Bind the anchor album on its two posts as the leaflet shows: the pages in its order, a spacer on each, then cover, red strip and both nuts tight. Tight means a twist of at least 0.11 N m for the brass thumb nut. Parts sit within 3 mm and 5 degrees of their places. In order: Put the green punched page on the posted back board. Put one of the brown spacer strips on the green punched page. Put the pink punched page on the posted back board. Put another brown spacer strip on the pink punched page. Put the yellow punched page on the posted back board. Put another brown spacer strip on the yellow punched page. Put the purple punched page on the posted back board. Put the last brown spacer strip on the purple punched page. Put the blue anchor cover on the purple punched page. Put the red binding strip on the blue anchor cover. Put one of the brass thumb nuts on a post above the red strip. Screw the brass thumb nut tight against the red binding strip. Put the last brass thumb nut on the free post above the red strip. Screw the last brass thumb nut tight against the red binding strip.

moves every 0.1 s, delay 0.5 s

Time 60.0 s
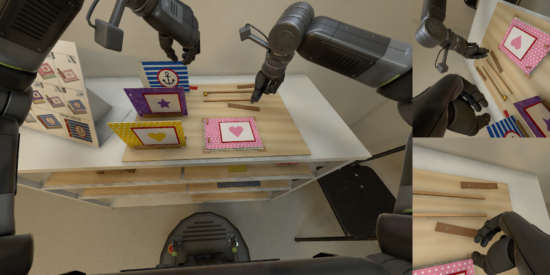C555 R547582347481596477547529584015t515533624i523562625m506563625r490540566l479539559e608536291 L486544340482582554402484493009t515465624i521441626m504441625r488440622l472438609e409537294 E497547

hold
R500499498
hold
R500504499
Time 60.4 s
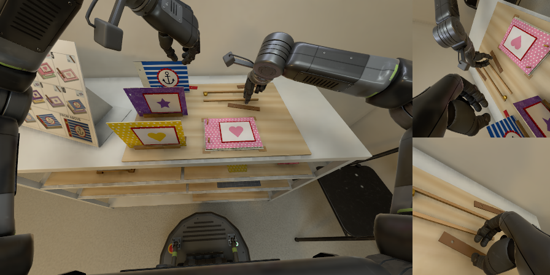C555 R544588355500600499523501597017t515531624i523563625m506563625r490540566l479539559e607538292 L486543340483582554402484493009t515465624i521441626m504441625r488440622l472438609e409537294 E497547

R499514499500499500500
R499520499
R498518499500499500500
R498511499
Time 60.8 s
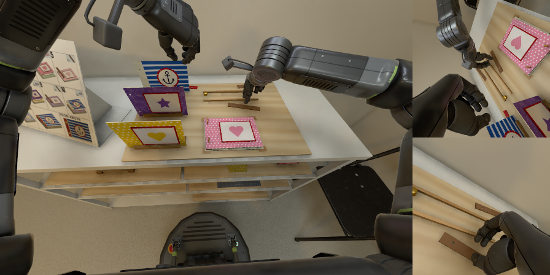C555 R544588355501600500521500598017t515531624i523563625m506563625r490540566l479539559e607538292 L486543340483582554402484493009t515465624i521441626m504441625r488440622l472438609e409537294 E497547

hold
hold
R500500499t501503500i500498500m500497500
Rt501505500i500496500m500495500
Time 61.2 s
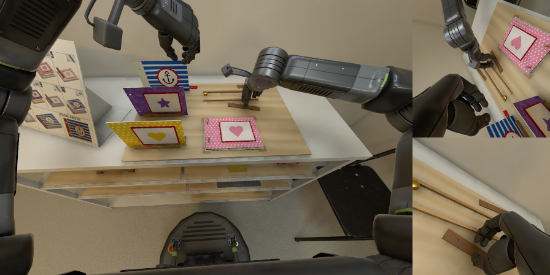C555 R543595355501600500520500598017t515531624i523563625m506563625r490540566l479539559e607542293 L486543340483582554402484493009t515465624i521441626m504441625r488440622l472438609e409537294 E497547

Rm500494500
Rt500501500i500496501m500499500
Ri500496500
Ri500495500
Ri500493500
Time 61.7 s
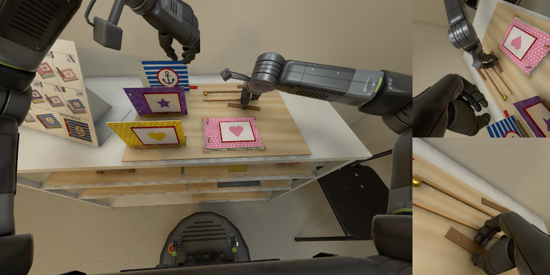C555 R543596355501600500520500598017t514531624i523563625m506563626r490540566l479539559e607542293 L486543340483582554402484493009t515465624i521441626m504441625r488440622l472438609e409537294 E497547

hold
Rt501504499i500497499m500498499
Rt501509498i499496497m500495498r500500498l500500499
R500498498t501510497m500494498r500500497l501500497
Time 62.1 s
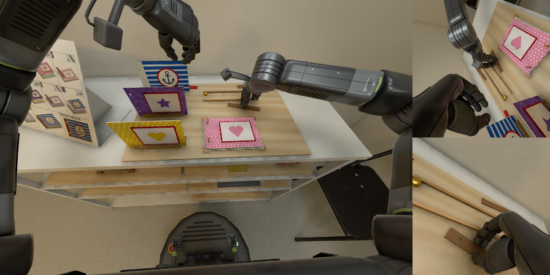C555 R543596355501600500520500598012t515532625i524558626m506560626r490540566l479539559e607542293 L486543340483582554402484493009t515465624i521441626m504441625r488440622l472438609e409537294 E497547

R500491499t501508498
R500481500i499496499r500500497
R500472499r500500497l500500498
R501475498l500500498e500487498
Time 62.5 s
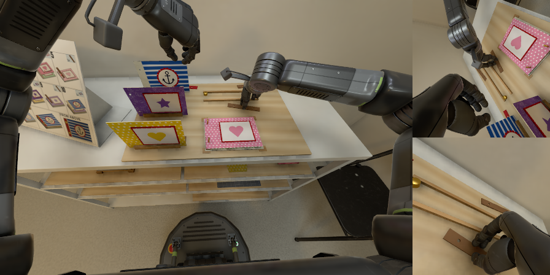C555 R543596355500600501520499598010t515532625i524554627m506560626r490540566l479539559e607542293 L486543340483582554402484493009t515465624i521441626m504441625r488440622l472438609e409537294 E497547

R501486498r500500497l500500498
Rr500500497l500501498
hold
hold
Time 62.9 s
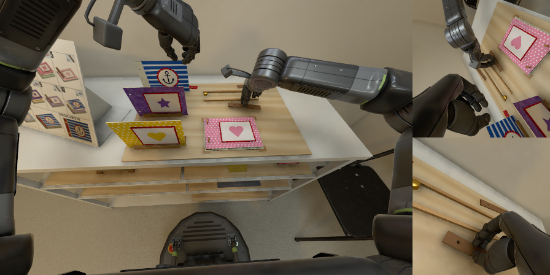C555 R543593355501600500520500598006t514535624i524554625m507558625r490540563l479539557e607541292 L486543340483582554402484493009t515465624i521441626m504441625r488440622l472438609e409537293 E497547

R492495492500491500500r500501499l500501499
R484492485500480500500
R478488479500472500500
R476487477499468500500r499501499
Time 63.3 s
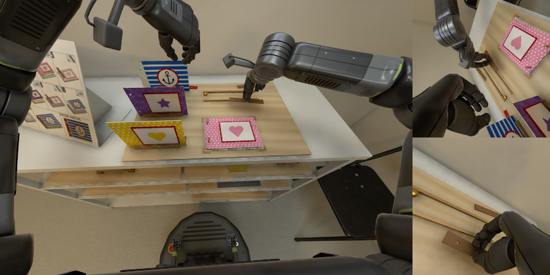C555 R544587355501600500520500598006t514535624i524553625m507558625r490540560l479539554e607537292 L486543340483582554402484493009t515465624i521441626m504441625r488440622l472438609e409537294 E497547

R473488476499466500500
R473490476499466500500e503498497
R473492476499466500500e501498499
R473492475499466500500e499499501
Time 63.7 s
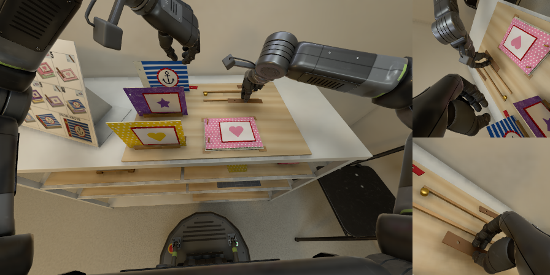C555 R541585352501600500507500600006t514535624i524553625m507558625r490541558l478541553e609537291 L486543340483582554402484493009t515465624i521441626m504441625r488440622l472438609e409537293 E497547

R472496474499465500500
R473498474499465500500
R473501474499466500500
R472502473499466500500
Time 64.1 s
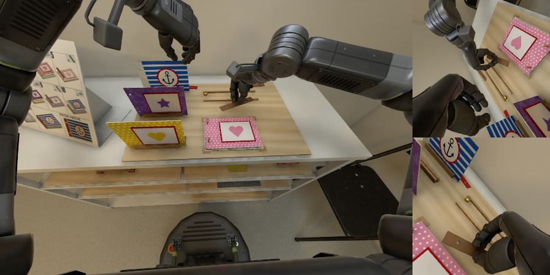C555 R529581343502600499456501590006t514535624i524553625m507558625r490542557l478541553e611537289 L486543340483582554402484493009t515465624i521441626m504441625r488440622l472438609e409537294 E497547

R472504474499466500500
R474505475499467500500
R480509480499474500500e485509511
R487512487499483501500
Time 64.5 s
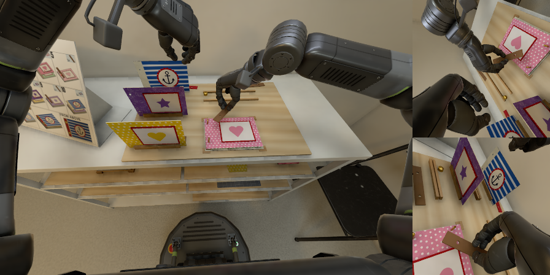C555 R518579333502600499419502558006t514535624i524553625m507558625r490542557l478541553e608539292 L486543340483582554402484493009t515465624i521441626m504441625r488440622l472438609e409537294 E497547

R494509494500492501500
R498503497500497500500
hold
hold
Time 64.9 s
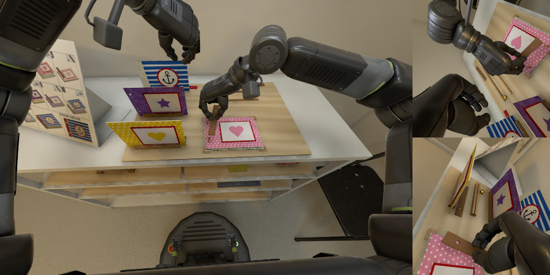C555 R507581323503600499401503515006t514535624i524553625m507558625r490542557l478541553e601543297 L486543340483582554402484493009t515465624i521441626m504441625r488440622l472438609e409537294 E497547

hold
R500502500500501500500
R500504500501501500500
R500506500
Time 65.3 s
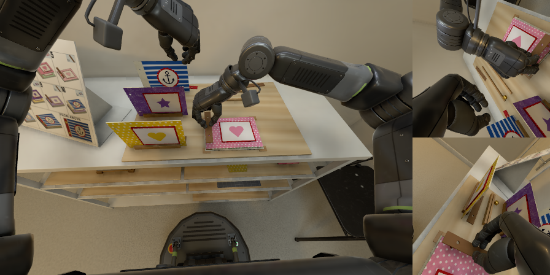C555 R505585321503600499400503504006t514535624i524553625m507558625r490542557l478541553e600544298 L486543340483582554402484493009t515465624i521441626m504441625r488440622l472438609e409537294 E497547

R500506500
R500507500
R500507499
R501505499
hold
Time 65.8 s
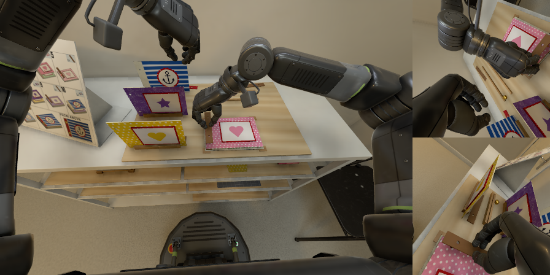C555 R505586321503600499400503505006t514535624i524553625m507558625r490542557l478541553e600545298 L486543340483582554402484493009t515465624i521441626m504441625r488440622l472438609e409537294 E497547

hold
hold
R500503499
R500507499
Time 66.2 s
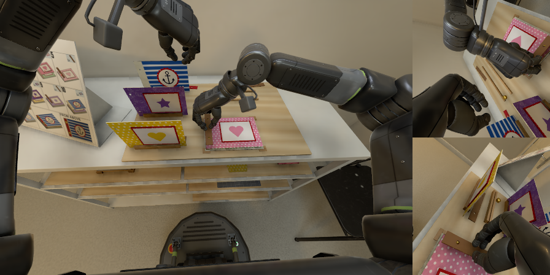C555 R505589322503600500400503505006t515535624i524553625m507558625r490542557l478541553e600546298 L486543340483582554402484493009t515465624i521441626m504441625r488440622l472438609e409537294 E497547

R500510499
R499509500
hold
R500501499m499497499r500501500
R500499499t501505499i500501500m499499499r500500502l501500501
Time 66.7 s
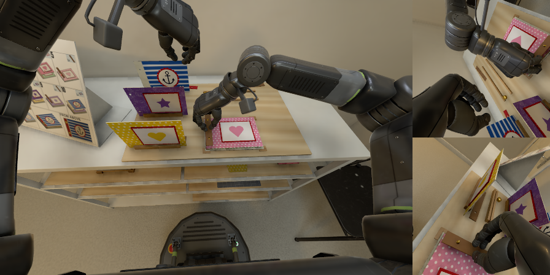C555 R505590322503600500400503505006t515535624i524553625m507558625r490542557l478541553e600547298 L486543340483582554402484493009t515465624i521441626m504441625r488440622l472438609e409537294 E497547

Rt500499500i500506500m500503500r501498503l500500502
Rt500496500i500511501m500506500r500500505l501498506
Rt500494500i501510500r500499504l500499504
Ri500506500
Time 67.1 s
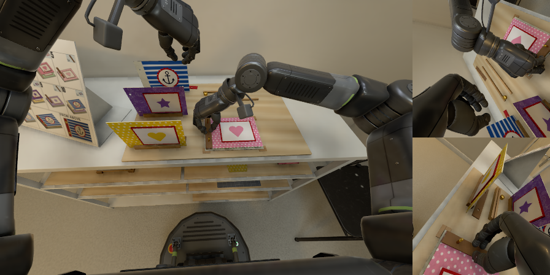C555 R505593322503600500400503505006t515534624i524553625m507558625r490542557l478541553e600549298 L486543340483582554402484493009t515465624i521441626m504441625r488440622l472438609e409537294 E497547

Rt500498500r500500502l500500502
R500499499r500500502
Rr500500502
Rr500500502
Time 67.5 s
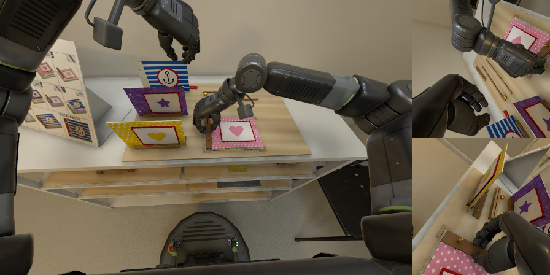C555 R505593322503600500400503505010t515534624i524558625m506560625r490541561l478540555e600549298 L486543340483582554402484493009t515465624i521441626m504441625r488440622l472438609e409537294 E497547

hold
Rr500500501
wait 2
Re499492500
Re499484500
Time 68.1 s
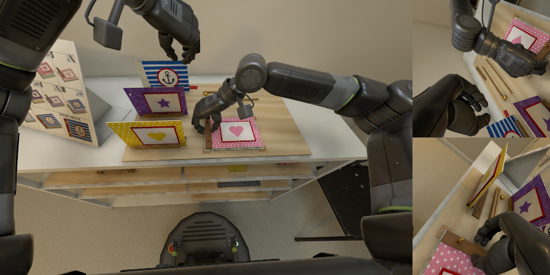C555 R505593322503600500400503505019t515530624i524564625m506564625r490541566l478540559e600549298 L486543340483582554402484493009t515465624i521441626m504441625r488440622l472438609e409537294 E497547

Re499478499
Re498479499
hold
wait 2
R502484498500503500500
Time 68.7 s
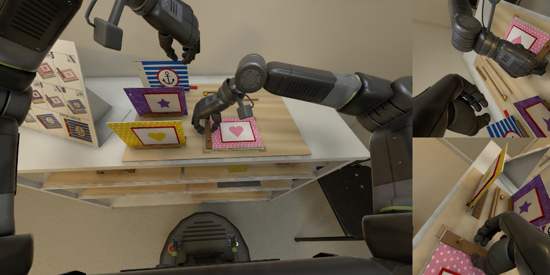C555 R505593322503600500400503505019t515530624i524564625m506564625r490541566l479540559e600546298 L486543340483582554402484493009t515465624i521441626m504441625r488440622l472438609e409537294 E497547

R505470497499507501500t500499500i500501500m500501500e508485493
R509468495498518504500e517482486
R513476494496529508500t500498500i500502500m500502500e525484479
R517483494495536510500i500501500
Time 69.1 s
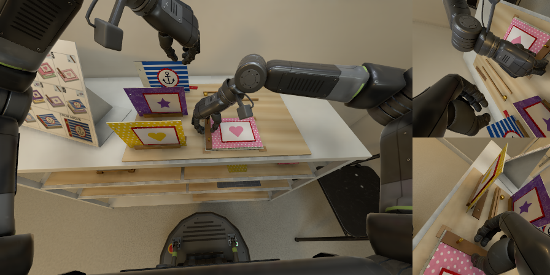C555 R505594322503600500400503505019t515530624i524564625m506564625r490541566l479540559e600540298 L486543340483582554402484493009t515465624i521441626m504441625r488440622l472438609e409537294 E497547

R518485494495538510500i500502500m500502500
R516488492494537511500i500501500m500501500
R514488492493536512500t500499500i500501500m500501500
R509490492491534515500
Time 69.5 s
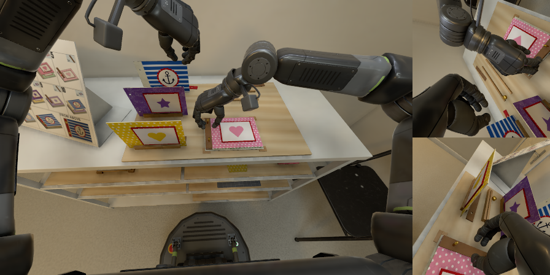C555 R508584320499600498403500522021t515529624i524565625m506565625r490541566l479540559e606534292 L486543340483582554402484493009t515465624i521441626m504441625r488440622l472438609e409537294 E497547

R504493493489532520500i500501500m500501500e515509485
R497497492487527525500t501499500e513516488
R491501491486522529500e514524490
R485504490487517532500
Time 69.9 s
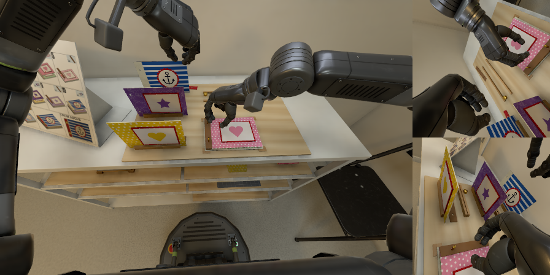C555 R513579318484599495424491564024t515528624i524566625m506566625r490541566l479540559e615532284 L486543340483582554402484493009t515465624i521441626m504441625r488440622l472438609e409537294 E497547

R481507490487514535500
R479507491488511535500
R478508491488510533500e497553500
R475505492491508525500e488546508
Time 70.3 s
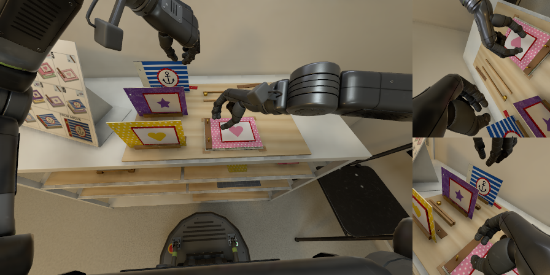C555 R514576315456589494462487592025t515527624i524567625m506567625r490541566l479540559e621535278 L486543340483582554402484493009t515465624i521441626m504441625r488440622l472438609e409537294 E497547

R473503493495505516500e481537515
R480501496498503508500e483522514
R491500499499501503500e493509506
hold
